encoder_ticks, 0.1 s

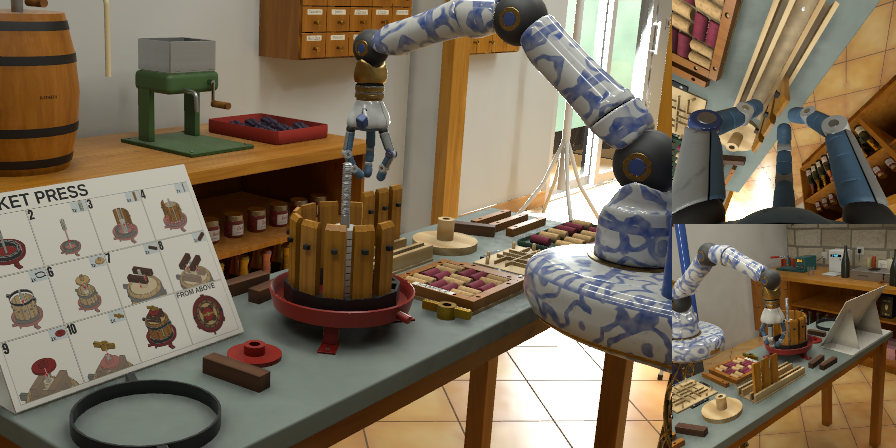R joints -1 42 -1 67 1 71 4, 627 4 199, -2 0 -100, 100 -7 -2, 26, tips 0 -35 146, 12 7 146, -11 7 146. Torso joints 519. Base. Camera -417 1544 572, 57 -78 -25, -80 -59 4
2041,2529,2041,2814,2055,2860,2093,26,0,-35,146,12,7,146,-11,7,146,519,0,0,2048

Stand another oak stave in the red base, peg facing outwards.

2046,2549,2041,2799,2054,2848,2088,26,0,-35,146,12,7,147,-11,7,146,520,0,0,2048
